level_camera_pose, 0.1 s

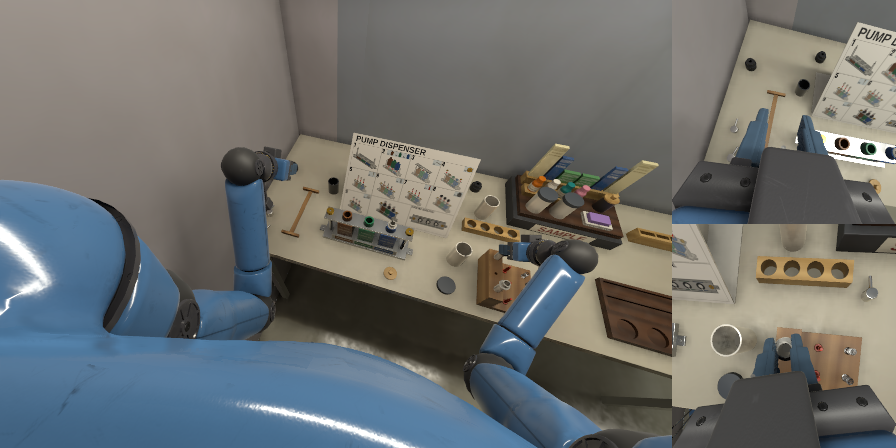R 519 703 345, 3 86 50, 100 0 -5, 19. L -141 531 516, 19 71 68, 96 0 -27, 38. Base. Head 18 58. Camera 1653, 0 85 53, 100 0 0
R630676336503586550600500495019 L465633379519571568596500473038 B500500500 E500500

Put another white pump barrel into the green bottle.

R630673336503587550600500495013 E499500
